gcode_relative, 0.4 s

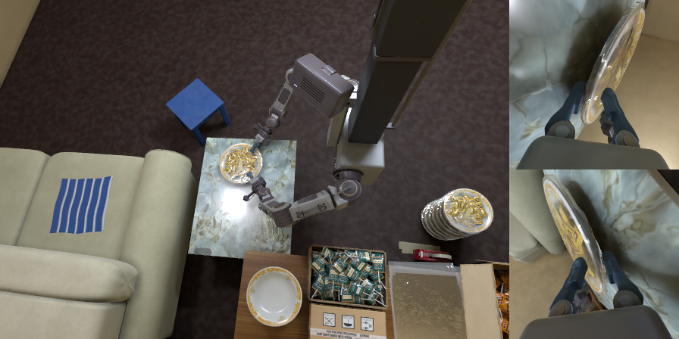R 479 -76 442, 54 66 -53, -33 -41 -85, 22. L 479 79 442, 54 -66 -53, 33 -41 85, 22. Base. Camera 211 595 1987, 15 -34 -93, -99 -12 -12

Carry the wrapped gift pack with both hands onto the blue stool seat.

T1 G91 G1 X5.0 Y-0.5 Z42.3 A0.1 B-2.1 C0.2 S0.0
T2 G91 G1 X4.9 Y-0.5 Z42.2 A0.0 B-1.8 C0.3 S0.0
